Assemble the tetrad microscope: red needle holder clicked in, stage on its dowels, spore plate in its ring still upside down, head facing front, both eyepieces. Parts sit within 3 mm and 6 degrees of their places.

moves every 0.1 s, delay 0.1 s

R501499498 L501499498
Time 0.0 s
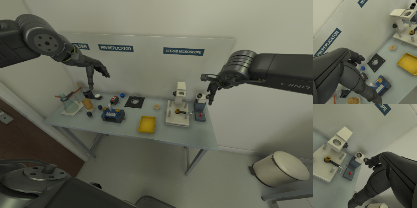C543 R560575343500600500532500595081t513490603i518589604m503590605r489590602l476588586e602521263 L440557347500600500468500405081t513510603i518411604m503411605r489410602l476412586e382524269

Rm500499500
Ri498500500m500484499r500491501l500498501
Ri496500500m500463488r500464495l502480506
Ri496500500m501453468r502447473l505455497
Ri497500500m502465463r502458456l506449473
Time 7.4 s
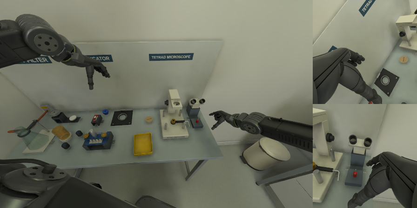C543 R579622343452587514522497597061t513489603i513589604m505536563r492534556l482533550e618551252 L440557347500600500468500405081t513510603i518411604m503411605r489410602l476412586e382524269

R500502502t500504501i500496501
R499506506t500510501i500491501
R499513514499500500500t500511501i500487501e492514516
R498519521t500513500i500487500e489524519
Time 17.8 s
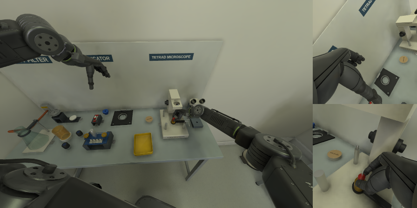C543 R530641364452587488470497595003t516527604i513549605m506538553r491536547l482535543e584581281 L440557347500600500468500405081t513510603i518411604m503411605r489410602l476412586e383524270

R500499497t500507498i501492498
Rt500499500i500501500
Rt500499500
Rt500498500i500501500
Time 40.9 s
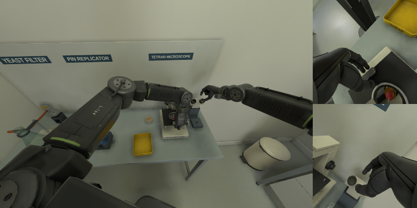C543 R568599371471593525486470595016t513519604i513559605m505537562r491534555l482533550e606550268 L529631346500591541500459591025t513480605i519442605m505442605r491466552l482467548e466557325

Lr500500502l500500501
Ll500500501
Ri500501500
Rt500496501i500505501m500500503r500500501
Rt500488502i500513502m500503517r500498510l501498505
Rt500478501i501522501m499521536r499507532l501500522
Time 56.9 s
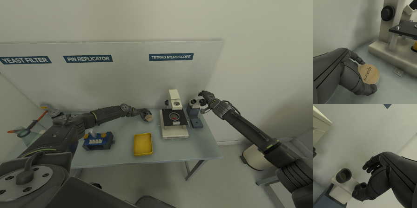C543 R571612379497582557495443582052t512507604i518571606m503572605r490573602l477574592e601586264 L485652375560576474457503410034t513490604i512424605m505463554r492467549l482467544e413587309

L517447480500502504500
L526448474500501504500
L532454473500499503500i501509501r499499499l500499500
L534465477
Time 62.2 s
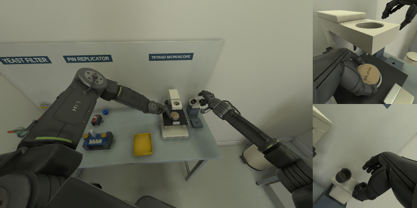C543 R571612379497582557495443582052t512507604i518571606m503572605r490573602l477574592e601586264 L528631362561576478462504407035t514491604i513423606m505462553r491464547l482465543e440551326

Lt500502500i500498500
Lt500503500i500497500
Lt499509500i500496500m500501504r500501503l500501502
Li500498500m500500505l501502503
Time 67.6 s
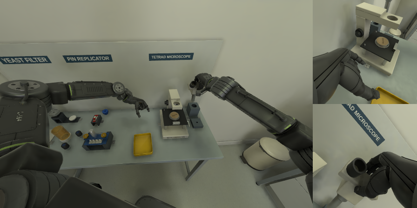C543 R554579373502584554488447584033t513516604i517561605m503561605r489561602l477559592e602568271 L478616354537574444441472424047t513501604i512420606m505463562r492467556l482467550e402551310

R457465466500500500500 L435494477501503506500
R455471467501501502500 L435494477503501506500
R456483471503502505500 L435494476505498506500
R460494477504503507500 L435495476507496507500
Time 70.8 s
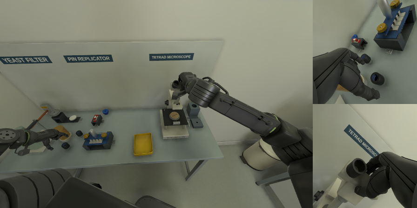C543 R529571358497582557496443582033t512515604i517561606m503561606r489562602l477559592e595568277 L365637320500600500455500410047t513501604i512420606m505463562r492467556l482467550e380578233

R501525497500500501500e500514496
R501529498t501523494m500494498l499499500e500517495
R501529498e498517496
R501524498e499513496
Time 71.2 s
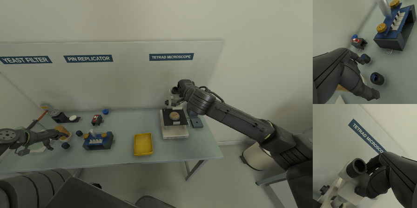C543 R529580358496582557497443582033t512515604i517561606m503561606r489562602l477559592e596573276 L365637320500600500455500410047t513501604i512420606m505463562r492467556l482467550e380578233

R500519497l500498500
R501514497
R501512497
R500513498
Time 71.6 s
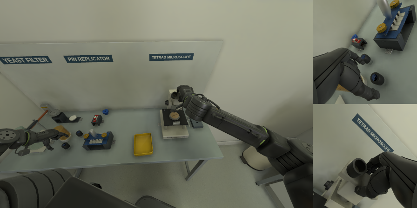C543 R529587358496582557497442582033t512516604i517561606m503562606r489562602l476558592e596577274 L365637320500600500455500410047t513501604i512420606m505463562r492467556l482467550e380578233

R500511499
R500505497
hold
R501500497
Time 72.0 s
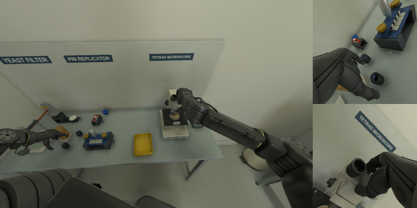C543 R529591358496582557497443582033t512516604i517561606m503562606r489562602l476558592e596580273 L365637319500600500455500410047t513501604i512420606m505463562r492467556l482467550e380578233

hold
hold
R501498498500500500500
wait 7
R501499498t501516496i500492498m500495498r501498500l500499500
Rt500505500i500498500m500499500r500499500
Rt500499500i500501500m500501500r500501500l500501500
Rt500499500i500501500m500501500r500502500l500502500
Rt500499500i500502500m500502500r500502500l500503500
Rt500498500i500502500m500503500r500503500l500503500
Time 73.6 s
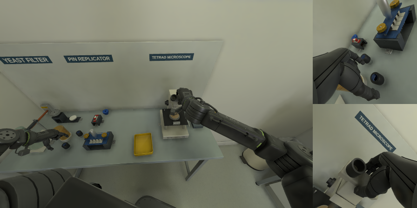C543 R529591358496582557497443582037t512514605i517563606m503563606r490563602l477560592e596580274 L365637320500600500455500410047t513501604i512420606m505463562r492467556l482467550e380578233

Rt500495500i500506500m500506500r500506500l500508500
Rt500495500i500506500r500506500l500511500
Rr500503500
Rt500499500r500501500l500504499
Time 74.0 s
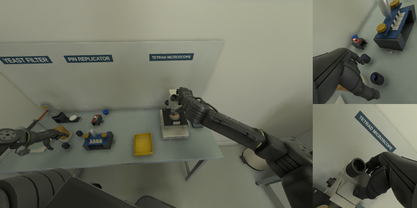C543 R529591358496582557497443582047t512509605i517569606m503569606r490569602l477570592e596580274 L365637320500600500455500410047t513501604i512420606m505463562r492467556l482467550e380578233

hold
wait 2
Lt500501500i501498500m500500504
Lt500504500i504495500m499496521
Lt500507499i506493499m499475537
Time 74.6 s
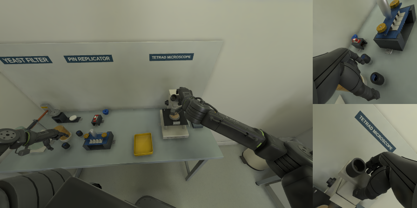C543 R529591358496582557497443582048t512509605i517570606m503569606r490570602l477572591e596580274 L365637320500600500455500410048t513502604i513419606m505464565r492467556l482467550e380578233

Lt500507499i506494499m500455536
Lt500505499i502497499m501457520
Li502497499m501470505
Lm501486500
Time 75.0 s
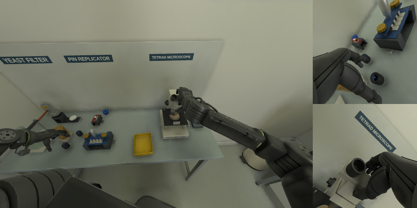C543 R529591358496582557497443582048t512509605i517570606m503569606r490570602l477572591e596580274 L365637320500600500455500410081t513510603i519413605m505420606r492467556l482467550e380578233

hold
hold
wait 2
L501503500t500496501i500501500m500501500
L501507501t500489501i500507500m500506499
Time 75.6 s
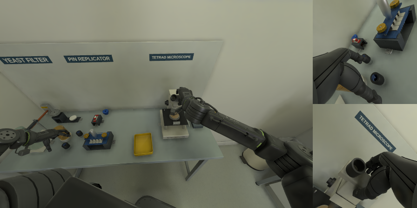C543 R529591358496582557497443582048t512509605i517570606m503569606r490570602l477572591e596580274 L365637320500600500455500410081t513510603i520413605m506411605r492467556l482467550e380578233

L501514502t500484501i500511500m500512500
L501519502t500487500i500509499m500512500
L501521501t500494500i500510499m500512500
L501519500t500495500i500505500m500506500
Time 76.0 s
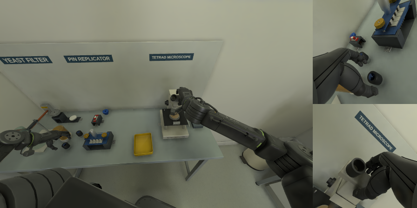C543 R529591358496582557497443582048t512509605i517570606m503569606r490570602l477572591e596580274 L366643321501600500455500411058t513494604i520425605m506423605r492467556l482467550e380580235

L501516499i500505500m500505500
L501512499t500496500i500501500m500501500
Lt500493500i500504500m500503500r500500498l500500499
Lt500499500i500501500m500501500r500499500
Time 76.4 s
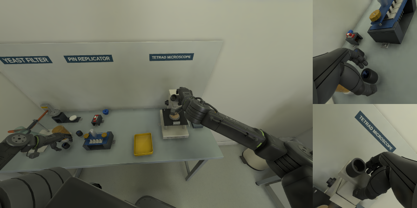C543 R529591358496582557497443582048t512509605i517570606m503569606r490570602l477572591e596580274 L366649321500600500456500410048t513490605i520430605m506429605r492467556l482467550e381582236

Lt500501500m500502500l501500500
Lt500503500r500500501
hold
Lt500498500i500503500m500503500
Lt500495500i500505500m500505500
Li500505500m500505500
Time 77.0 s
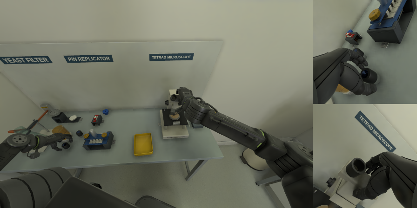C543 R529591358496582557497443582048t512509605i517570606m503569606r490570602l477572591e596580274 L366649321500600500455500410044t513489605i520433605m505432605r492466556l483467550e381583237

Lt500495500i500505500m500505500
Lt500496500i500504500m500505500
Lt500496500i500505500m500505500
Lt500496500i500504500m500505500
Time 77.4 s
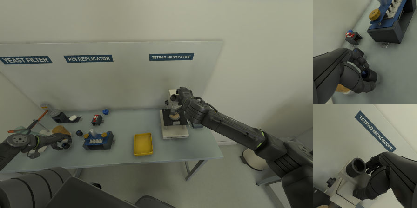C543 R529591358496582557497443582048t512509605i517570606m503569606r490570602l477572591e596580274 L366649321500600500455500410032t513483605i520439605m505439605r492466556l483467550e381583237

Lt500496500i500504500m500505500
Lt500495500i500504500m500505500
Lt500501500i500504500m500501500
L500500499t500496499i500501500m500502499
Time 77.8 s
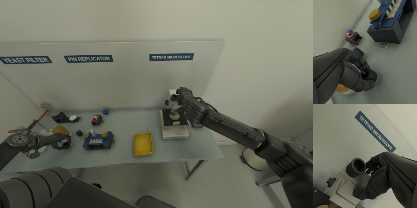C543 R529591358496582557497443582048t512509605i517570606m503569606r490570602l477572591e596580274 L366649321500600500455500410025t513481605i520443605m505443606r492466556l483467550e381583237

Lt501489497i499502499m500504498r500500498l500500499
Lt501483496i499504499m500506498l500500498
L501499499t501483496i499506498m499507498r500500497
Lt501485496i499507498m499508497l501500498
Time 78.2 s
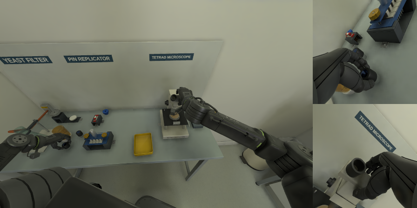C543 R529591358496582557497443582048t512509605i517570606m503569606r490570602l477572591e596580274 L365649321500600500455500410024t513479604i520443605m506443605r492466554l482467549e381583237

Lr500500498l501500498
Lm500508497r500500498
Lr500500498l500500498
hold
Lr500500498l500500498
L500498499
R501496495 L500493499r500500498l500499498
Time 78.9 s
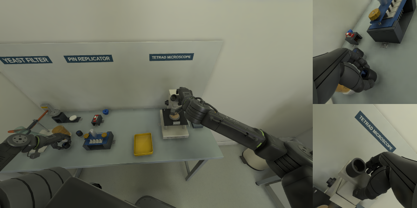C543 R529591358496582557497443582048t512509605i517570606m503569606r490570602l477572591e596580274 L366649321500600500455500410023t513479604i519443605m505443605r492467550l482467545e381583237

R501490490 L501485499501501501500
R502478482 L504472501501502500500
R506468476t500497500i500503500m501504500r500504500l500503500 L509460503501503500500r500499499l500499499
R521466473500497501500t500491500i500509500m501509500r500509500l501505499 L520452510501506499500
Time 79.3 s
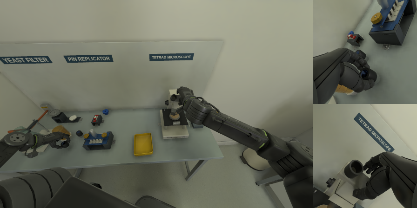C543 R529588355496582557497443582048t512509605i517570606m503569606r490570602l477572591e597579273 L366645321500600500455500411023t513479604i519443605m505443605r492467548l482466543e380581235

R539472475501494501500t500486500i500514500m500514500r500514500l500509498e539482468 L532450516502510498500
R555483481501493502500t500484498i500515498m500516499r500515500l500511496e547483454 L542452521503512497500
R565493487i500510498r500509500l500509496 L548455521503513497500t500485496r499499499
R568499490500499501500r500506500l500506497 L551458520503512497500e496494514
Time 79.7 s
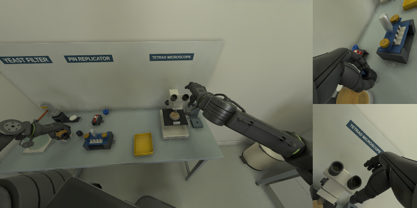C543 R540578347492581558493442581077t512495605i517585606m503584606r490584602l477582589e609573264 L375628326502600502446503416023t513479604i519443605m505443605r492466548l482465543e378575236

R566502490500502499500m500502500 L552461519503511498500e496494516
R561503490499504499500l499502499 L554464517503510498500e496494517
R554503491499505499500 L556466516503510498500e496493519
R542502493499505499500 L559468514503509498500
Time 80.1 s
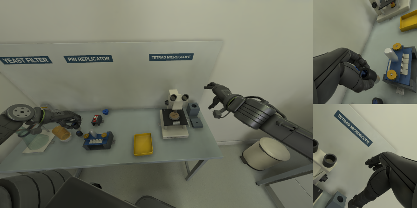C543 R562578344492581558493442581081t512490603i517589604m503590605r489590602l477587586e620569247 L393615334505600505435507424023t512479604i519443605m505443605r491465547l482465543e376572242

R529501495499504499500 L560469514503508498500
R515501497 L561471512503507498500
R506500498 L562473510503507498500
L562474508503506499500e499488531
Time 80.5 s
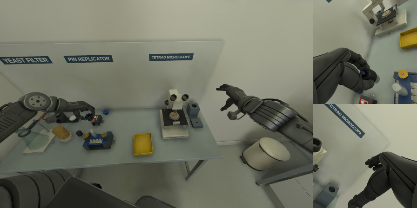C543 R574579343496582557497443582081t512490603i517589604m503590605r489590602l476588586e623568239 L413604339507599508428510431023t512479604i519443605m505443605r491465547l482465543e375569250

L563475507503505499500e501488535
L564475506503504499500e503485539
L564475505502504499500e505481543
L564476503502504499500
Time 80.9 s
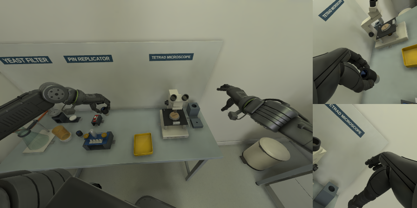C543 R574579342496582557497443582081t512490603i517589604m503590605r489590602l476588586e623567239 L436595342508599511424513437023t512479604i519443605m505443605r491465547l482465543e375564261

L564477502503503499500
L565478501503502500500
L566478500504502500500
L566478499504502500500
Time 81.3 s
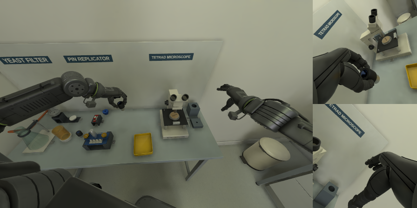C543 R574579342496582557497443582081t512490603i517589604m503590605r489590602l476588586e623567239 L458587344508599513421514440023t512479604i519443605m505443605r491465547l482465543e378556278

L566479498505502500500
L565480498505502500500e537467549
L565480497506502501500e543464547
L565480496508501501500
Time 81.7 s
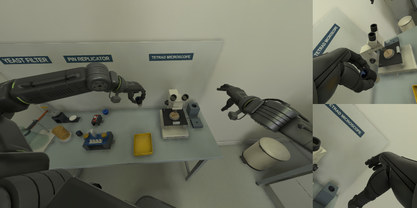C543 R574579342496582557497443582081t512490603i517589604m503590605r489590602l476588586e623567239 L481580344508598517420517442023t512479604i519443605m505443605r491465547l482465543e389545296

L566480495510501502500
L567482495512502502500
L567484496514502503500
L566489498516502504500e570478530
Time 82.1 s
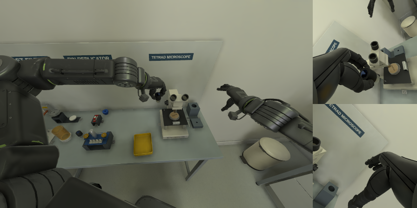C543 R574579342496582557497443582081t512490603i517589604m503590605r489590602l476588586e623567239 L504573343505596527418520446023t512479604i519443605m505443605r491465547l482465543e407534310

R500499499 L565495501518501504500e572480524
L559502505518501504500
L550507508517501504500t502486496i499508498r500499500
L536509509514500503500
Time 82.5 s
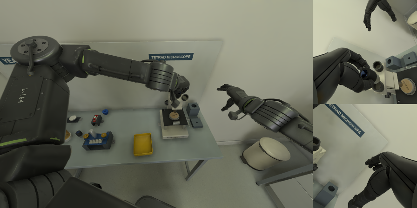C543 R574579342496582557497443582081t512490603i517589604m503590605r489590602l476588586e622567239 L526571343501589545416525452023t512479604i519443605m505443605r491465547l482465543e431526319

L523507507510500502500
L511504505506500501500
hold
hold
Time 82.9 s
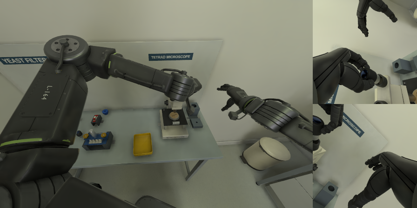C543 R574579342496582557497443582081t512490603i517589604m503590605r489590602l476588586e622567238 L537574346499583556415529456023t513479604i519443605m505444605r491464547l482465543e443527322

hold
hold
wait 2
R498500500 L498500499
L497500500
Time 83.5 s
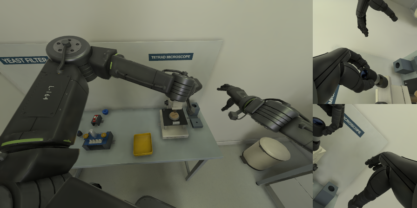C543 R574579342496582557497443582081t512490603i517589604m503590605r489590602l476588586e622567238 L537574347499582557415529456023t513479604i519443605m505444605r491464547l482465543e444527322

hold
R498499499
R498499499 L498499499
hold
hold
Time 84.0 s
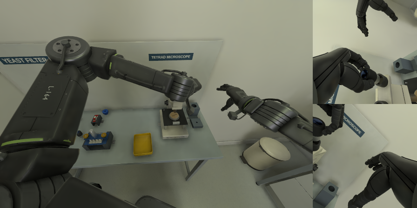C543 R574579342496582557497443582081t512490603i517589604m503590605r489590602l476588586e622567239 L536574347499582557415529456023t513479604i519443605m505444605r491464547l482465543e443528322

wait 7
Lt500485497
hold
hold
L499500499
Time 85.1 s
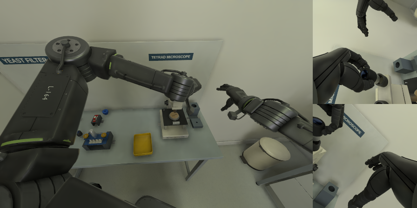C543 R574579342496582557497443582081t512490603i517589604m503590605r489590602l476588586e622567239 L536574347499582557415529456023t512480605i519444605m505444605r491464547l482465543e443528322

L499502499501500500500
L499505499502500500500
L499506500
L499506501
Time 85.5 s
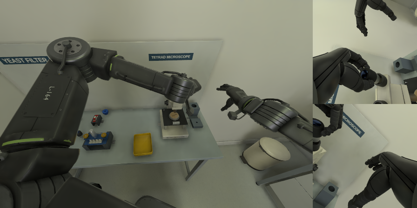C543 R574579342496582557497443582081t512490603i517589604m503590605r489590602l476588586e622567239 L536575347498581558415529456023t512480605i519444605m505444605r491464547l482465543e444528322

L499505502
L499505502
L499505503
L499505503
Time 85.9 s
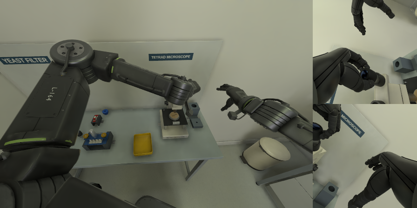C543 R574579342496582557497443582081t512490603i517589604m503590605r489590602l476588586e622567239 L536577348498581558415530456023t512480605i519444605m505444605r491464547l482465543e444530323

L499505503
L499505503
L498505503
L498505503t502485496m500507498
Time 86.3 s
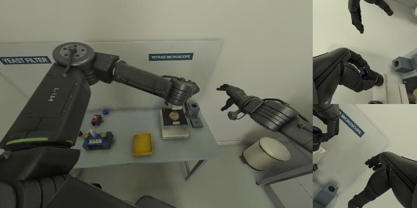C543 R574579342496582557497443582081t512490603i517589604m503590605r489590602l476588586e622567239 L537579349498581558415530456023t512480605i519444605m505444605r491464547l482465543e444531323

L498505503
L499504502
L499502501
hold
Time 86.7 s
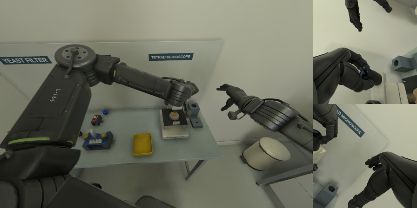C543 R574579342496582557497443582081t512490603i517589604m503590605r489590602l476588586e622567239 L536581351498581558415530456023t512479605i519444605m505443605r491464547l482465543e444533324

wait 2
Lt502487497i499506498m500506498
Lt501495499i500503499m500503499
Lt500501500i500499500m500499500
Lt500501500i500499500m500499500
Lt500502500i500498500m500498500
Lt500502500i500498500m500498500
Lt500504500i500496500m500495500
Lt500507500i500492500m500492500r500502502l501502502
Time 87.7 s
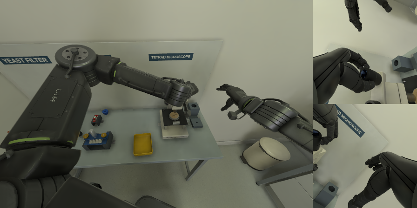C543 R574579342496582557497443582081t512490603i517589604m503590605r489590602l476588586e622567239 L536581351498581558415530456029t512482605i520441605m505440605r491464547l482465543e444533324

Lr500502506l500501504
Lt501503500r500500504
Lr500500503l500500502
Lr500500502l500500501
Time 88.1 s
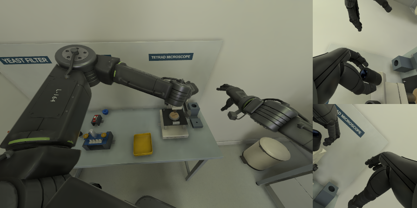C543 R574579342496582557497443582081t512490603i517589604m503590605r489590602l476588586e622567239 L536581351498581558415530456042t513488605i520433605m505433605r491466552l482467547e444533324

Ll500500501
Lr500500502l500500501
Lr500500502l501500501
Ll501500501
Ll500500501
Lr500500501l500500501
Ll500500501
hold
hold
Ll501500501
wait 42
L499495496e502493498
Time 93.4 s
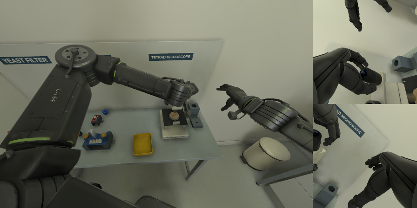C543 R574579342496582557497443582081t512490603i517589604m503590605r489590602l476588586e622567239 L536581351498581558415530456043t513488605i520433605m505433605r492466556l482467550e444533324

L498489492t500502500i500498501m500498500e500490497
L492480485498499500500
L482475480495499499500i500499500
L465478482489497498500
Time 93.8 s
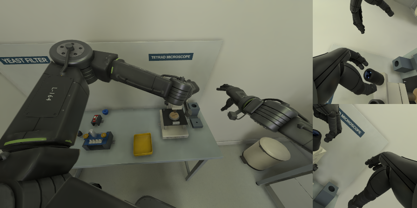C543 R574579342496582557497443582081t512490603i517589604m503590605r489590602l476588586e622567239 L535577348498582557415529456046t513490605i520431606m505431605r492466556l482467550e443530323

L449486488484495497500
L439499497482492496500e440505485
L435509503483490496500e439512483
L436517507485489496500e442519481
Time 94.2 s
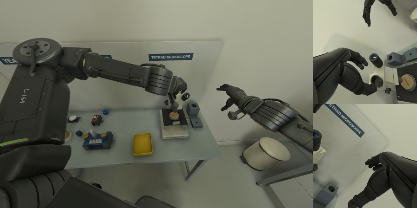C543 R574579342496582557497443582081t512490603i517589604m503590605r489590602l476588586e622567239 L519573344499591542419524446046t513490605i520432605m505431605r492466556l482467550e428528319

L437521509486489497500e444522478
L437524509488490497500e448524474
L438524509489491498500
L438524507491492498500
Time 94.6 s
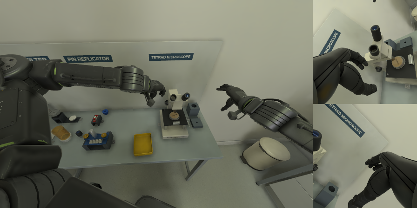C543 R574579342496582557497443582081t512490603i517589604m503590605r489590602l476588586e622567239 L497581347498596527428518433046t513490605i520432605m505431605r492466556l482467550e408535311

L438525506492493498500
L439525505494493498500
L439525504495494499500
L439525503495494500500
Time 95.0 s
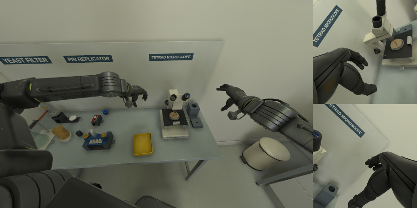C543 R574579342496582557497443582081t512490603i517589604m503590605r489590602l476588586e623568239 L476590349500598518434513426046t513490605i520432605m505431605r492466556l482467550e391545299

L439525501495494500500
L440525500496494500500
L440526499497494499500
L440526497498494499500
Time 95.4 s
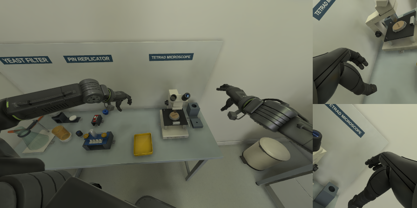C543 R574579342496582557497443582081t512490603i517589604m503590605r489590602l476588586e623568239 L454599350499599513440510421046t513490605i520432605m505431605r492466556l482467550e381554283

L439526496498494500500e488521457
L440525494498493500500e490519458
L441526493498493500500e493517461
L441526492498493500500e495511464
